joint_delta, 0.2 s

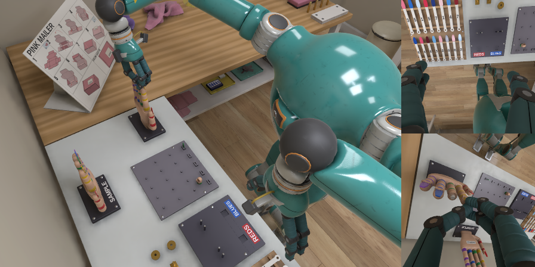R joints 119 84 -79 90 -60 96 93, 501 -293 229, -12 22 -97, -51 82 25, 0, tips 0 -1 143, 12 4 145, -12 0 144. L joints 127 87 -67 112 -61 107 -30, 411 255 302, 0 0 -100, 0 -100 0, 126, tips 0 75 145, 12 -74 147, -12 -74 147. Torso joints 400. Base. Camera 641 397 851, -28 -55 -79, -90 44 1

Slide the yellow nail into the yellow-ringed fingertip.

R498509498507498481562500t500530476i500474484m500478486 L499499500498499500499500 B500500500
